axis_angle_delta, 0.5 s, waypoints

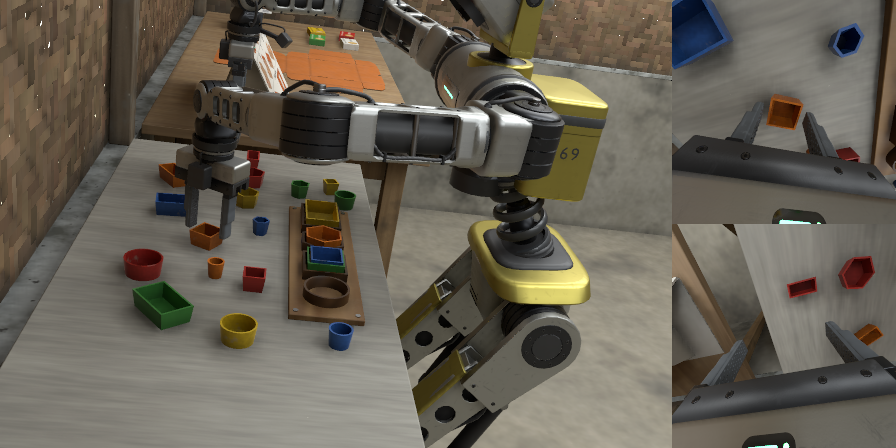R 460 -378 132, 0 0 -100, 0 100 0, 110. L 473 53 35, 0 0 -100, -87 50 0, 56. Base. Camera 399 1233 581, -10 -91 -40, -99 5 14

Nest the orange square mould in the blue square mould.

right position: 0.0 0.0 0.0; rotation: 0.52 -0.65 0.55 0.7
left position: 0.0 0.0 0.0; gripper: 3.8
base: 0.0 0.0 0.0
